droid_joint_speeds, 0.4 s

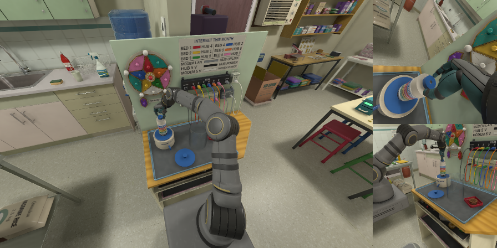R joints 27 47 52 68 -19 45 -29, 630 103 263, 3 1 -100, 75 66 3, 23, tips 13 15 105, 12 64 105, 6 36 62. Torso joints 569. Base. Head -18 44. Camera 18 133 766, 68 -22 -69, -31 -95 0

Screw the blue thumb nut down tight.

[-0.13, -0.49, -0.45, 0.53, -0.11, -0.59, 1.17, 0.82, 0.001, 0.007, 0.000, 0.000, -0.003, 0.000, 0.000, 0.000, 0.000, 0.000, 0.000, 0.000, 0.000, 0.00, 0.00]
